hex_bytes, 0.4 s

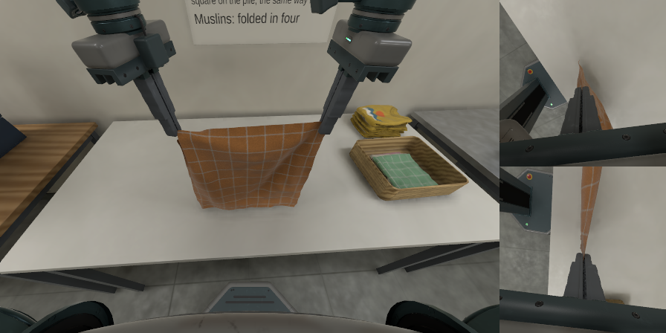R 160 218 304, -5 100 0, -2 0 100, 2. L -162 218 296, 7 100 0, 29 -2 96, 1. Base. Head 0 49. Camera 576, 0 75 66, 100 0 0

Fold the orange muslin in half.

7D9A41A16800800800FA78CCA26A0D80B800787FFF800800800800800
